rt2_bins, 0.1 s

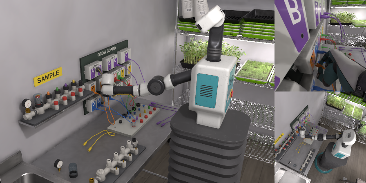R 711 -209 196, 59 -12 -80, -20 -98 0, 0, tips 15 35 106, 18 55 109, 7 45 62, -10 44 55, -22 42 51. Base. Camera -262 1279 975, 41 -82 -40, -90 -44 0

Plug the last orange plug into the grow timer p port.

0 128 128 129 128 128 128 255 128 130 126 128 126 126 128 128 128 128 128 128 128 128 128 128 128 128
